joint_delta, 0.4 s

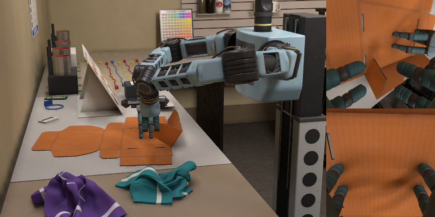R joints 81 35 -94 99 81 -83 -19, 464 -109 15, 0 0 -100, 11 99 0, 105, tips 19 -61 131, 19 61 131, -19 60 131, -19 -61 131. L joints 101 47 -110 98 -49 56 -64, 471 83 104, -10 -61 -79, -9 -78 62, 37, tips 19 27 111, 19 -27 111, -19 -27 111, -19 27 111. Torso joints 648. Base. Camera 693 1637 575, -16 -95 -26, -98 17 -2

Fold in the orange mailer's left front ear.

R491507492527491512464486t500503501i500498501m500499501r500502501 L417419521236528601357501t500500500i500499500m500500499 T499 B500500500
